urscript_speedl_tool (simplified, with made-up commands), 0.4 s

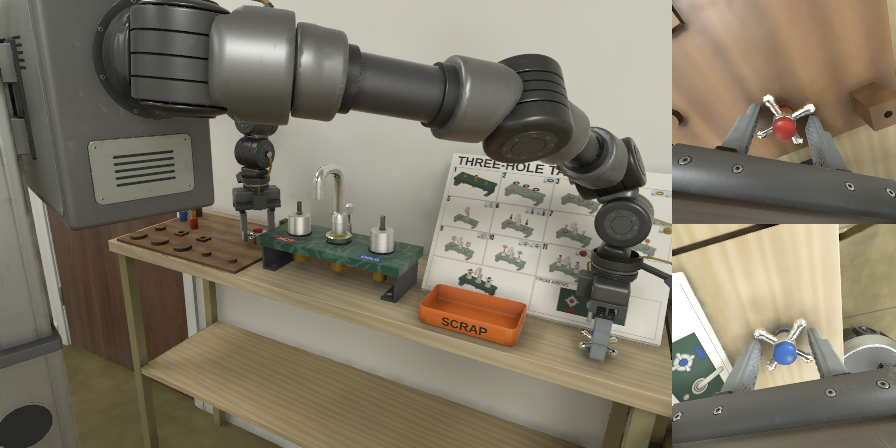R 430 418 676, 0 100 0, -50 0 -87, 54. L -192 410 1146, 0 100 0, 94 0 35, 54. Base. Camera 434, 0 31 95, 100 -1 0

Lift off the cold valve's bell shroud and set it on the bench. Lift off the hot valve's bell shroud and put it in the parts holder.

right: speedl(in_tool([-0.019, -0.003, -0.100, 0.00, 0.00, -0.01]), a=5)
right: rq_move(88)
left: speedl(in_tool([-0.001, 0.002, -0.076, 0.00, 0.00, 0.00]), a=5)
left: rq_move(130)
set_base([0.000, 0.000, 0.000])
